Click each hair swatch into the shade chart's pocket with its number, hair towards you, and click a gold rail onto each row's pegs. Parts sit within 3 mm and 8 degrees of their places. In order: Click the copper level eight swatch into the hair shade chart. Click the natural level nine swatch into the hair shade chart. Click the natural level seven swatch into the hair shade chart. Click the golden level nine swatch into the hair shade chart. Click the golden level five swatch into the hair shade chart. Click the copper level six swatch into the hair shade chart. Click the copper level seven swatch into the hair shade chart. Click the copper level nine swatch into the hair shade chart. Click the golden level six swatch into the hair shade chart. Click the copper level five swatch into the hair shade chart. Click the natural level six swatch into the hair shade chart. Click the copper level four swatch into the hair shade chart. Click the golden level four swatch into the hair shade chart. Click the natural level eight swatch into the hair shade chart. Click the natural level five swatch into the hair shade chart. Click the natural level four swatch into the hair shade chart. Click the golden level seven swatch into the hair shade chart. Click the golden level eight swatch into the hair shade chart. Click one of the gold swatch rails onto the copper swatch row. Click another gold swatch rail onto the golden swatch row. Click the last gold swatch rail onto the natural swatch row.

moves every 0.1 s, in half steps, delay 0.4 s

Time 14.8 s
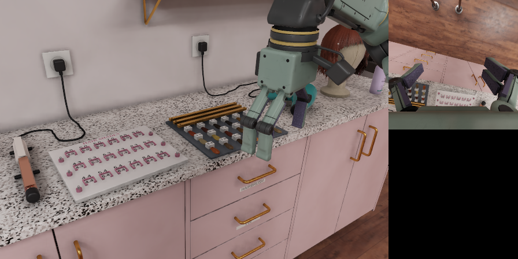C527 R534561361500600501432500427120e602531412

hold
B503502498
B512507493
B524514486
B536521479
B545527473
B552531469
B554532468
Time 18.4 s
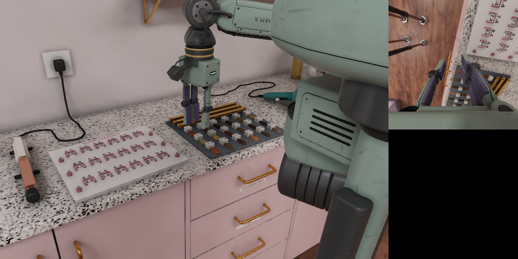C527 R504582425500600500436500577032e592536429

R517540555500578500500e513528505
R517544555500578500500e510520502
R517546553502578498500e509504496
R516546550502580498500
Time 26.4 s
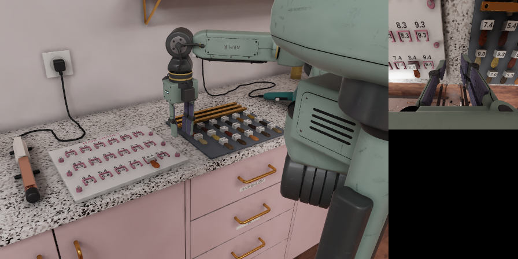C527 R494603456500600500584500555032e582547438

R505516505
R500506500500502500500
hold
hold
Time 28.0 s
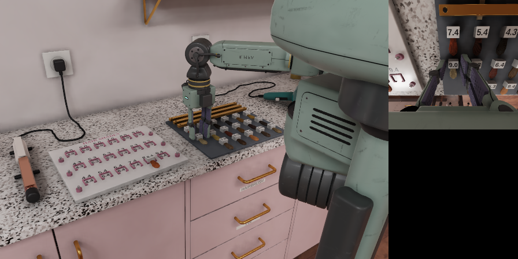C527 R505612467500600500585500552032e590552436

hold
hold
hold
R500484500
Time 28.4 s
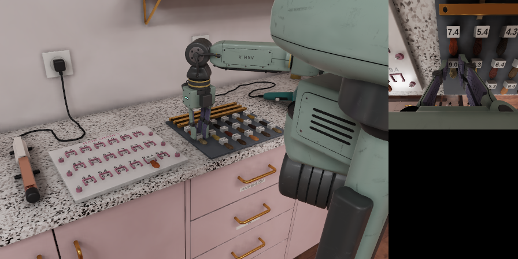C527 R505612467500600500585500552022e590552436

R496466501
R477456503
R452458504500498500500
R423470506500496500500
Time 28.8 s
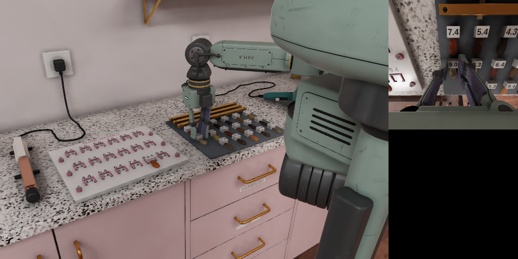C527 R505612467500600500585500552021e590552436

R404484510
R395496510500496500500
R395500510
R394502509502496502500
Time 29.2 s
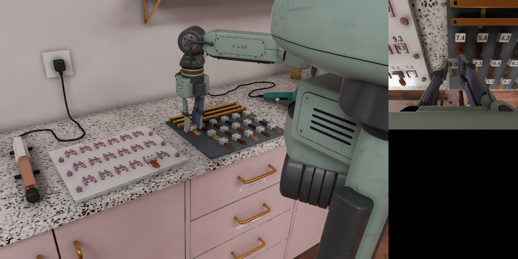C527 R498603468500600500585500553021e585548437

R397504510
R410510509502496500500
R427516507
R454522504
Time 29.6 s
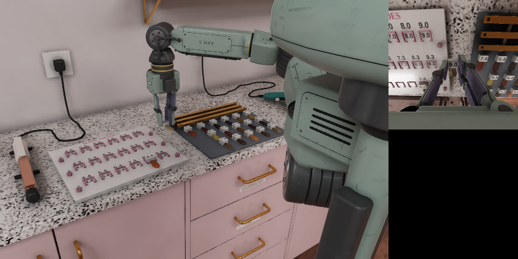C527 R476602470501600499584500555021e564548443

R479524504502498502500
R496516501
R500506500
hold
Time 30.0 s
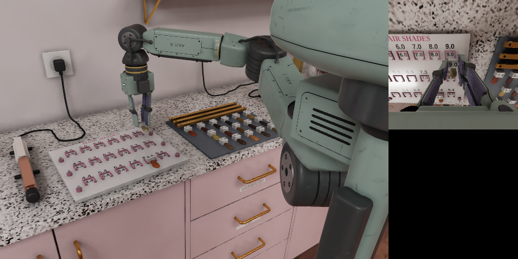C527 R459604471501600499582500557021e545550444

hold
R500510500
R502520498
R502524498500502500500
R500520500
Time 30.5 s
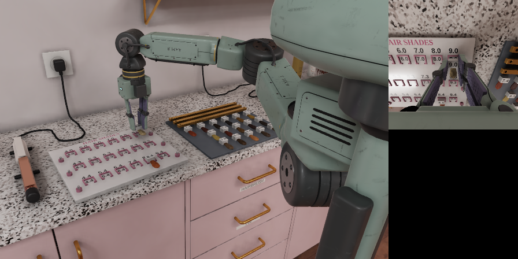C527 R457606472500600500582500557021e543551444

R500520500
R500524500
R500526500
R500522500
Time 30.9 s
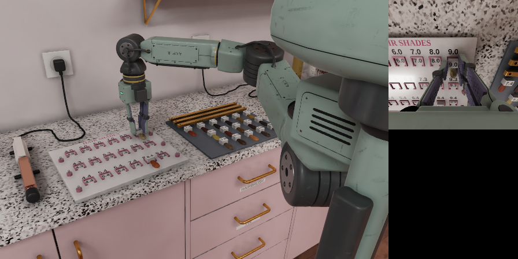C527 R457610471500600500582500557021e544553445

R500512500
R500502500498500498508
R500500500
hold
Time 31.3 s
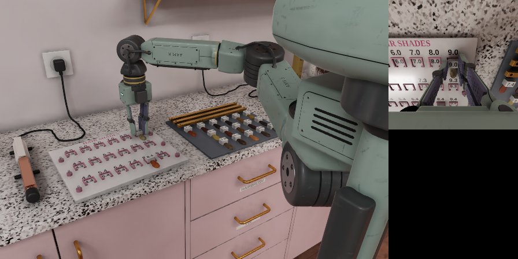C527 R458611471499600500582500557021e544553445

R500498500
R500494500500500500510
R500494500500500500506
hold
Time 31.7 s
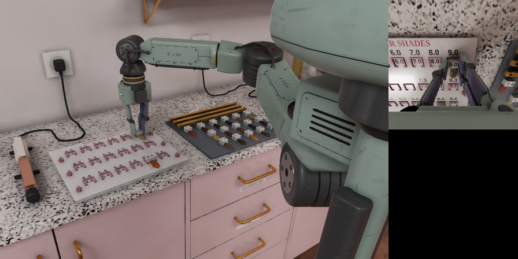C527 R457611471500600500582500557022e543553445

hold
hold
hold
R500484500
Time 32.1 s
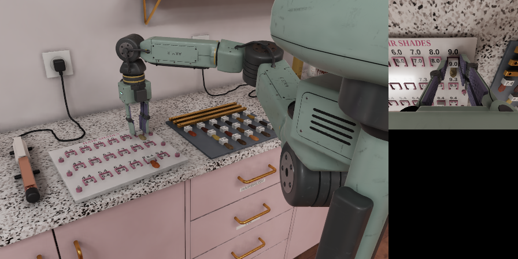C527 R457610471500600500582500557028e543553445

R504470499500500500504
R526466495
R553472493
R578480488
R591490485500502500500
R598498485e600502491
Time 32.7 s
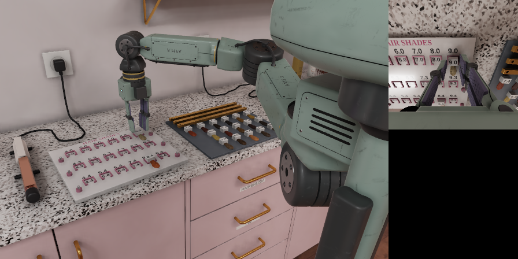C527 R458607471500600500582500557028e543551444

R600500485498502500500e600502485
R602500483498502500500e599500479
R602498483
R602500483498502500500
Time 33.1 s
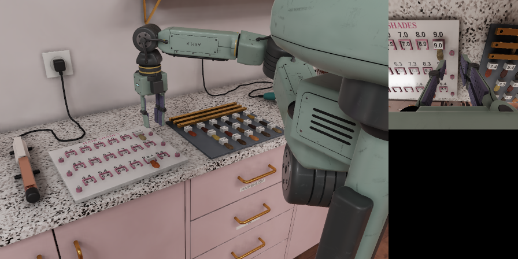C527 R472603469500600501583500556032e559548443

R598502485498502500500
R600504483
R598506483498502498500
R585512486
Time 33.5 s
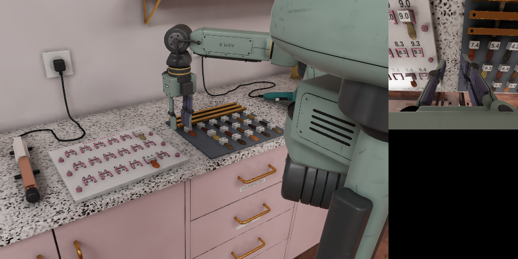C527 R493602465500600501583500555032e580548439

R564518489498502500500
R540524494
R519522498500502500500
R506514499
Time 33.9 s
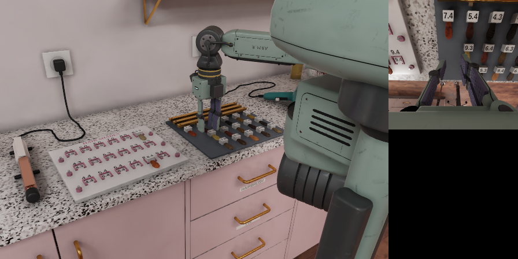C527 R514603462500600501584500554032e599548430

hold
R500502500
hold
hold
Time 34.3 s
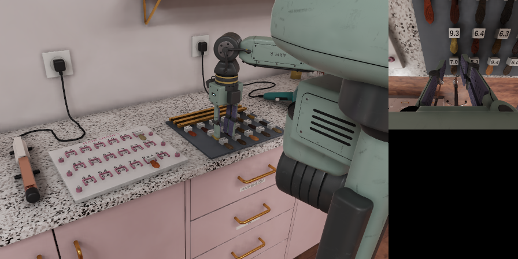C527 R523607460499600500585500553032e607551425

hold
R500510500
R500520500498500498500
R500520500
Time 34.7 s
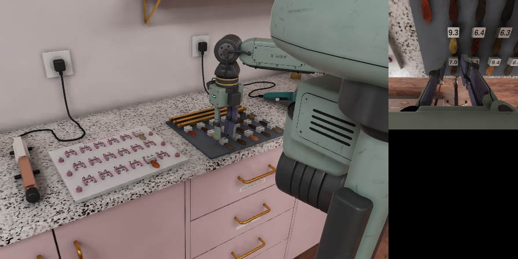C527 R524608460500600500585500553032e607551425

R500512500500500500500
R500506500
hold
hold
R500500500500500500480
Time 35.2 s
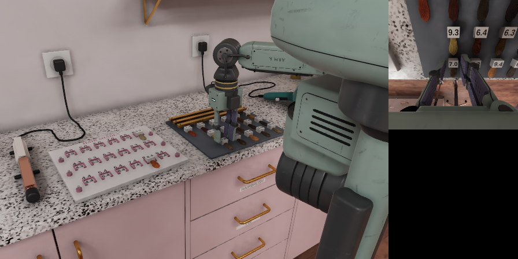C527 R524611460501600499585500553032e606552426

hold
hold
hold
hold
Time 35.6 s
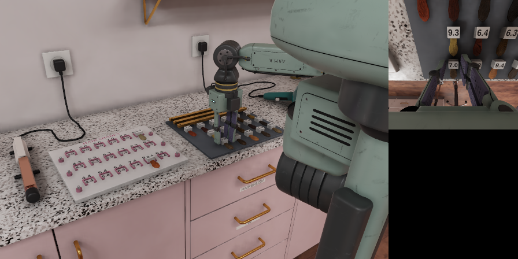C527 R524612460500600500585500553032e607553426

hold
hold
hold
R500484500
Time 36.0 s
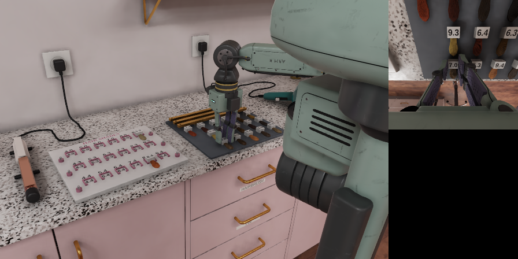C527 R524612460500600500585500553022e607553426

R496466499
R478456499
R451456500
R422470499
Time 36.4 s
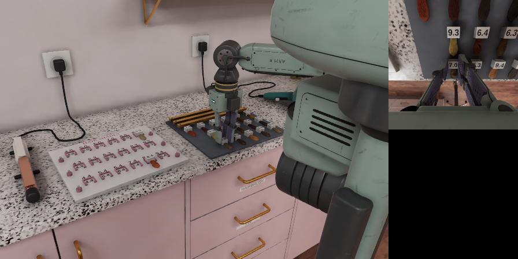C527 R524612460500600500585500553021e607553426

R402482499500498500500
R390494498
R390500498500498500500
R392500499
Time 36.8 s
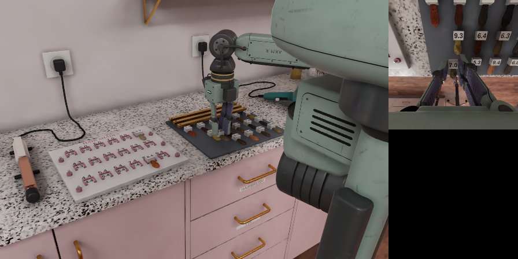C527 R521605460500600500585500553021e602549428

R392500499502498502500
R388500498502498502500
R390502498502498500500
R390502498502498500500
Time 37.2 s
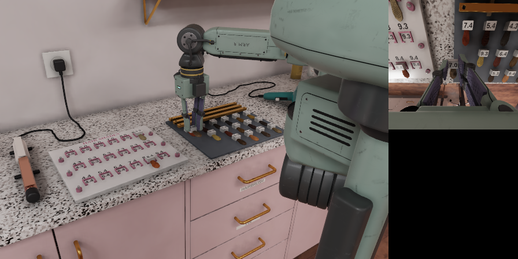C527 R497601460501600499584500554021e583546437

R390502498
R390502498502498502500
R391504501
R408510500502498502500
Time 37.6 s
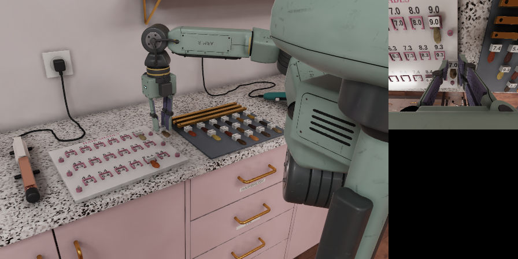C527 R474601460501600499584500555021e562546442

R428514501502498500500
R457520501502498500500
R479522502
R496516501
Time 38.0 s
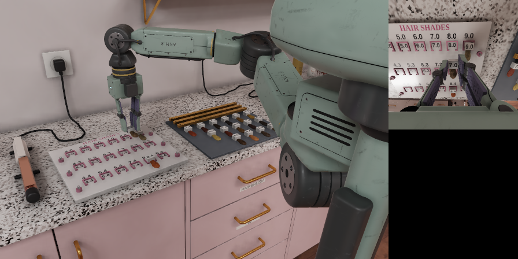C527 R451602460501600499583500556021e539547442

R500506500
R500502500
hold
hold
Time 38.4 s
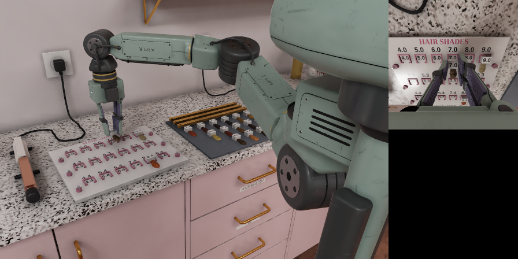C527 R440605460501600500582499557021e528550441

R500510500500498502500
R500520502
R502524502
R500520500
R500520498
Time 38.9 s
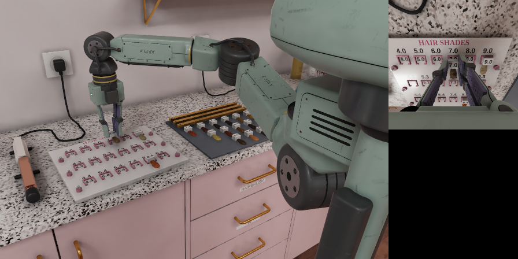C527 R440606460500600500582500557021e528551441

R500524500
R500526500
R500522502
R500512502
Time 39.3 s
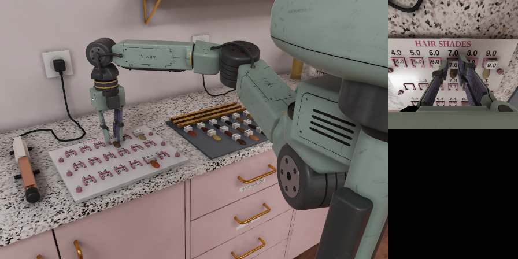C527 R440610460500600500582500558021e528553442

R500502502500500500508
R500500500500500500500
hold
R500498500
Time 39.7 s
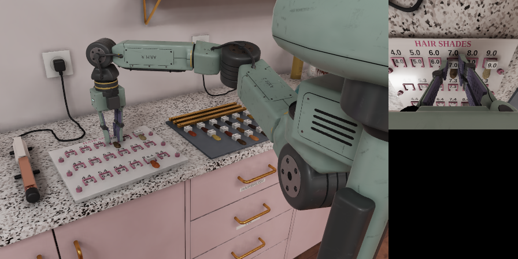C527 R440611460500600500582500558021e529553442

R500494502500500500510
R500494502500500500506
hold
hold
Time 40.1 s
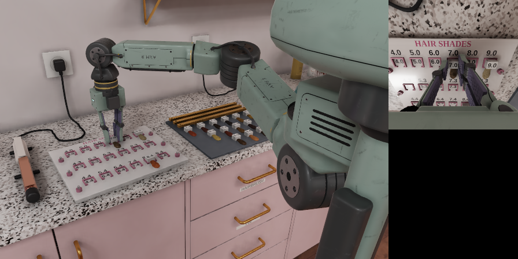C527 R440611460500600500582500558022e529553442

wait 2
R500484500
R508468502500500500504
R534464505
R563472512
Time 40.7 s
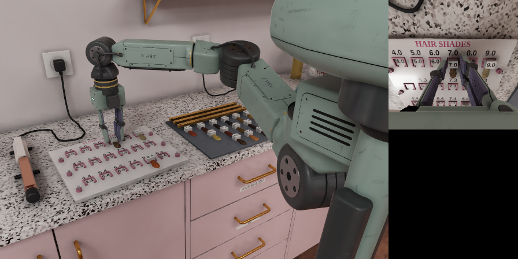C527 R440610460500600500582500558028e529552442

R590482518498502500500e589492513
R604492521e600498512
R612498522
R612500522500502500500
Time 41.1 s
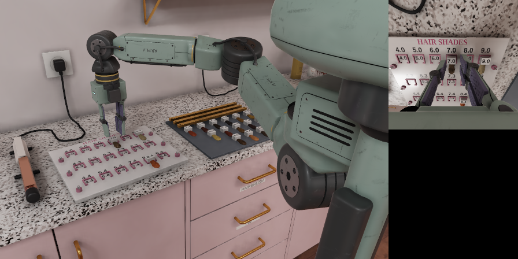C527 R443605460500600500582500558032e531550442

R610500520
R614500523498504498500
R614500523
R612500520
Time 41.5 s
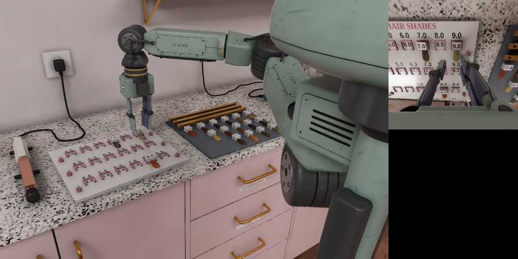C527 R463602464499600500582501557032e551548444

R610502520500502500500
R606504521
R594512519
R577518515498502498500
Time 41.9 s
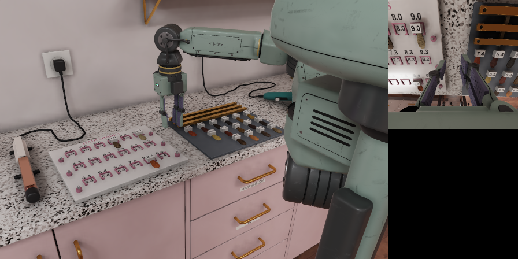C527 R487602469500600500583500555032e573547441

R543524507
R521526505
R506516501
R502506500500502500500
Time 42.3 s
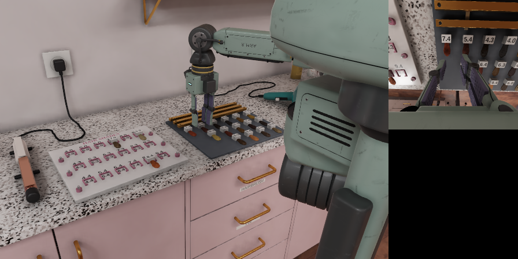C527 R509604473499600500584500554032e591548434

hold
R500500500
R500500500
R500510500
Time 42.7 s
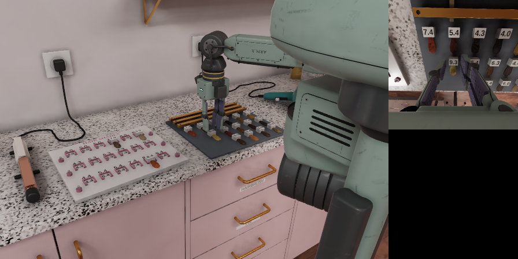C527 R515608474500600500584500554032e596551433

R500520500500502500500
R500520500
R500512500
hold
hold
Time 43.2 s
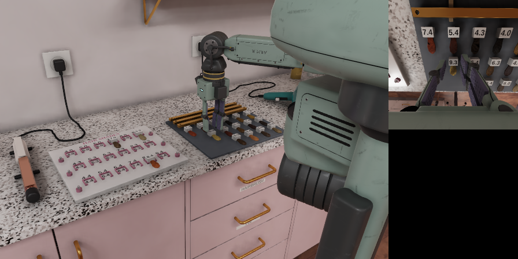C527 R515608474500600500585500553032e596551433

R500500500500500500480
hold
hold
hold
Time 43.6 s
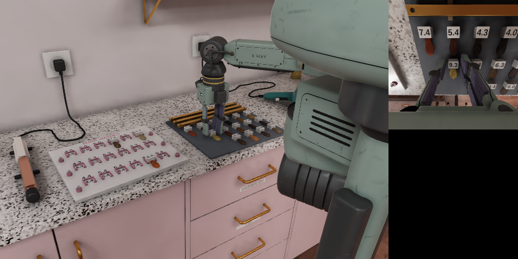C527 R515612474500600500585500552032e596552433

hold
hold
hold
hold
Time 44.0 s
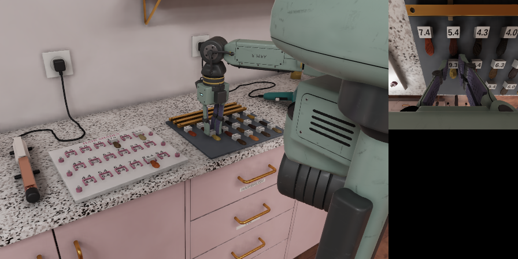C527 R515612474500600500585500552022e596552433

hold
hold
R500484500
R496466499
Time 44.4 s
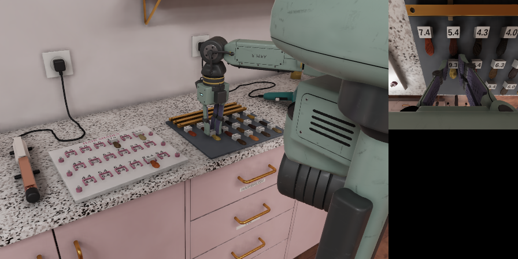C527 R515612474500600500585500552021e596552433

R477454491
R453456481
R424470471500498498500
R406484463500496500500e430492530
R394494458500496500500
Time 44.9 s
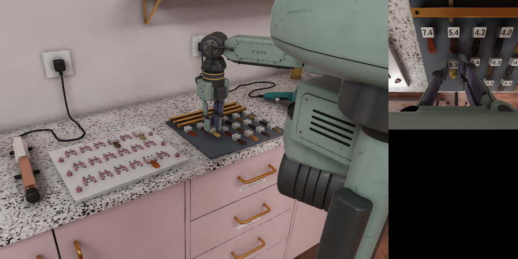C527 R515607474500600500585500552021e596551433

R396500461500496500500
R394502460
R398504461502496502500
R412508464
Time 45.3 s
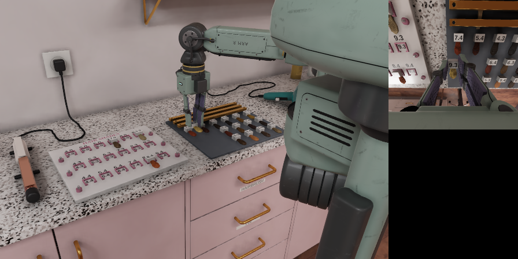C527 R498602467500600500584500554021e585547437

R430512472500496502500
R457518482
R479522491500498500500
R492516498
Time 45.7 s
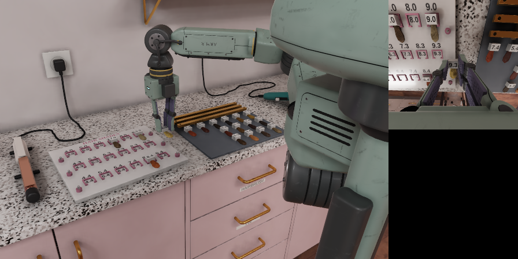C527 R476602459500600500583500556021e567546442

R498506500
hold
hold
hold
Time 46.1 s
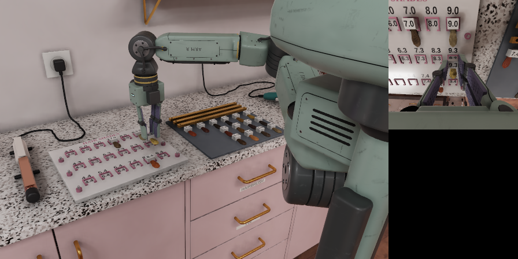C527 R468606456500600500582500557021e558547443

hold
R502510500
R502520500
R502524500
R500520500
